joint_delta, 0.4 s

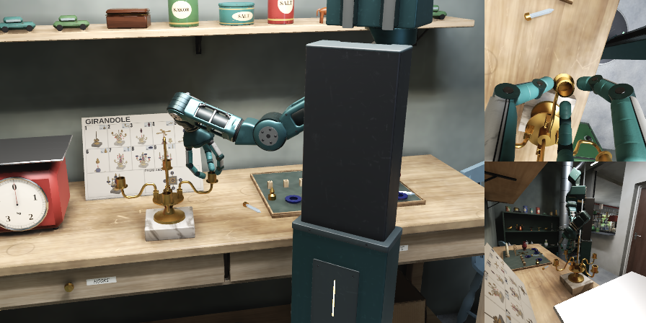R joints -107 49 60 -47 -108 -123, 24 498 188, 17 -23 -96, -88 -48 -4, 37, tips 0 -27 153, 23 13 152, -22 13 152. Torso joints 775. Base. Camera -1200 -398 761, 79 51 -34, 53 -85 -1

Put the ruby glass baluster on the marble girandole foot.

R551545551484458426507t500496500i503502500m496502500 B500500500
